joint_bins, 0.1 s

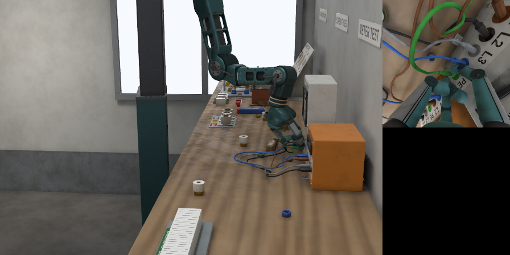R joints 49 10 86 -7 -106 -40, 361 -280 903, 47 -9 -88, 86 -17 47, 29, tips 0 30 106, 15 9 152, -18 10 152. Torso joints 841. Base. Camera -57 -1872 1398, 4 97 -25, 100 -5 -2

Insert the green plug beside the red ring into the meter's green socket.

130 125 131 128 129 126 51 128 128 128 128 128 128 128 128 128 128 128 128 128
